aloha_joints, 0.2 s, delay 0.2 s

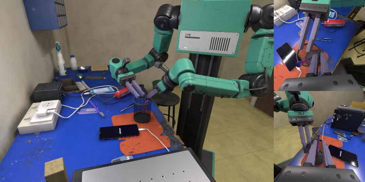R joints -36 10 38 105 -82 90 -98, 294 -228 126, 48 81 -35, 85 -52 -3, 17. L joints 18 6 -55 97 -132 70 -44, 257 -209 96, -11 -67 -73, -99 15 0, 6. Torso joints 774. Camera 886 23 451, -82 -37 -43, -41 91 1
[0.316, 0.103, -0.954, 1.691, -2.311, 1.226, -0.767, 0.08, -0.636, 0.168, 0.669, 1.827, -1.433, 1.562, -1.718, 0.21, 0.774]

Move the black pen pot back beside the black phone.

[0.314, 0.104, -0.955, 1.691, -2.311, 1.223, -0.768, 0.00, -0.691, 0.204, 0.749, 1.971, -1.485, 1.531, -1.550, 0.25, 0.774]
